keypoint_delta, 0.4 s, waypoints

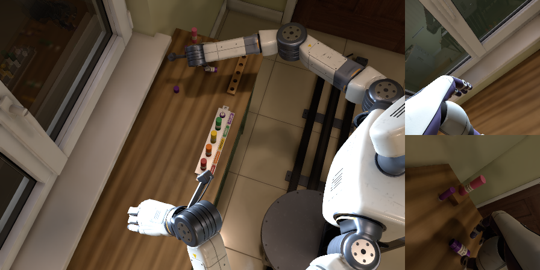R 35 1332 898, 26 96 -4, 12 0 99, 21, tips 15 21 125, 15 72 125, 6 44 75, -10 40 66, -21 39 60. L -97 972 204, 0 100 0, 94 0 -33, 96, tips 15 12 123, 21 -106 124, 4 -106 125, -13 -107 122, -28 -104 102. Base. Camera 2144, 1 92 40, 100 -1 0

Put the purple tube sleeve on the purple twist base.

R501525499499500498499499507t500500501i500500500m500500500r500500500l500500500 L500500500 B500500500
